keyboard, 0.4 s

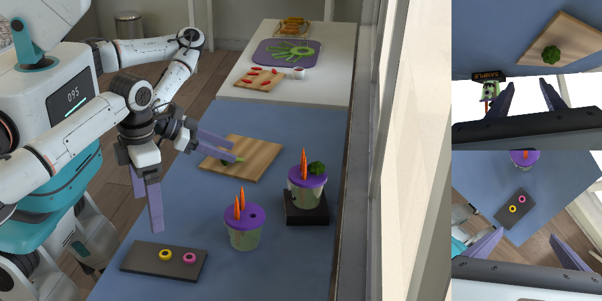R -177 622 798, 0 100 -1, 41 -1 -91, 116. L -10 743 1207, 87 48 7, -9 1 100, 62. Base. Camera 841, -2 52 85, 100 3 0

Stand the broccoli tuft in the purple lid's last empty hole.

L> a12 f21 w54 q3 j1
